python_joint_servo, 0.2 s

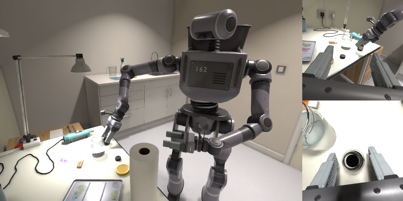R joints 36 76 -74 97 -150 45 88, 421 -517 43, 45 -30 -84, -59 -81 -2, 59. L joints 35 6 -58 65 -47 38 -103, 455 -138 158, 11 -99 -1, -99 -11 0, 71. Torso joints 389. Camera 1073 12 566, -88 -34 -33, -37 93 3
right.servo_j([0.622, 1.328, -1.288, 1.695, -2.622, 0.788, 1.544])
right.gripper.move(0.059)
left.servo_j([0.606, 0.107, -1.012, 1.130, -0.829, 0.658, -1.794])
left.gripper.move(0.071)
torso.move(0.389)

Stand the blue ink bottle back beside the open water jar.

right.servo_j([0.624, 1.345, -1.284, 1.724, -2.618, 0.802, 1.546])
left.servo_j([0.605, 0.108, -1.013, 1.131, -0.829, 0.657, -1.794])
